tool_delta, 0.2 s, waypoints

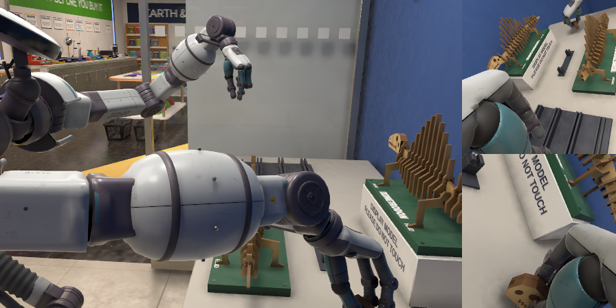R 238 435 554, 23 92 -30, 85 -4 53, 13, tips 21 40 153, 30 73 155, 5 74 155. L 23 170 1348, 0 100 0, -65 0 76, 3, tips 21 -41 153, 24 -75 155, 9 -54 93. Base. Camera 489, 0 28 96, 100 -1 0

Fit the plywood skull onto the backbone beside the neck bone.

R496504460494500489487t502523493i500485494m500493497 L501500500500500500501t500500500i500500500m500500499 B500500500
